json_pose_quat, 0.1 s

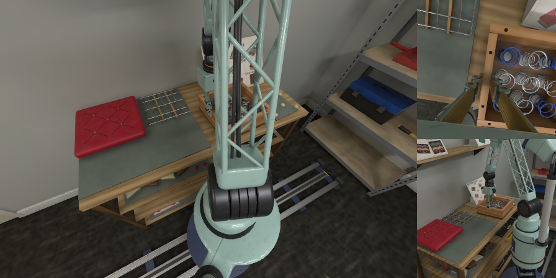R 322 -377 103, 0 0 -100, -49 -87 0, 21. Base. Head -58 54. Camera 19 148 687, 31 -50 -81, -85 -53 0
{"arm": {"position": [0.322, -0.377, 0.103], "rotation": [0.000, -0.968, 0.251, 0.001], "gripper": 0.021}, "base": [0.000, 0.000, 0.000], "head": [-1.012, 0.944]}

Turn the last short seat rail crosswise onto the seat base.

{"arm": {"gripper": 0.032}}
